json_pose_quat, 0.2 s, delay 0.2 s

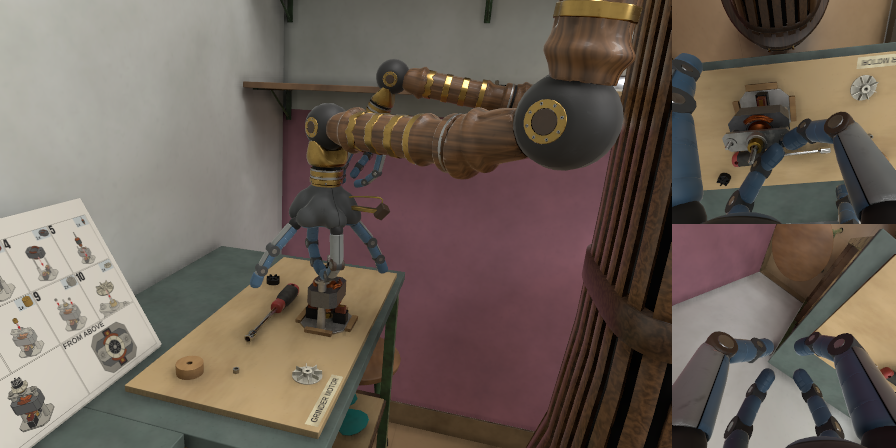R 523 -427 247, 39 -16 -91, 23 97 -7, 44, tips 0 -32 179, 32 0 179, 0 31 179, -31 0 179. L 455 -3 123, 0 1 -100, -63 77 0, 5, tips 0 12 161, 129 0 170, 1 -12 161, -129 0 170. Base. Camera 199 815 471, 26 -93 -27, -96 -29 4
{"right": {"position": [0.523, -0.427, 0.247], "rotation": [0.207, 0.108, 0.970, -0.059], "gripper": 0.044, "thumb": [0.000, -0.032, 0.179], "index": [0.032, 0.000, 0.179], "middle": [0.000, 0.031, 0.179], "ring": [-0.031, 0.000, 0.179]}, "left": {"position": [0.455, -0.003, 0.123], "rotation": [0.002, -0.337, 0.942, 0.003], "gripper": 0.005, "thumb": [0.000, 0.012, 0.161], "index": [0.129, 0.000, 0.170], "middle": [0.001, -0.012, 0.161], "ring": [-0.129, 0.000, 0.170]}, "base": [0.000, 0.000, 0.000]}

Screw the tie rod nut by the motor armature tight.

{"right": {"position": [0.524, -0.427, 0.247], "rotation": [0.206, 0.109, 0.971, -0.059], "middle": [0.000, 0.032, 0.179]}, "left": {"position": [0.456, -0.003, 0.121], "rotation": [0.001, -0.659, 0.752, 0.003], "gripper": 0.011, "thumb": [0.000, 0.016, 0.161], "index": [0.128, 0.000, 0.170], "middle": [0.000, -0.015, 0.161], "ring": [-0.130, 0.000, 0.169]}}
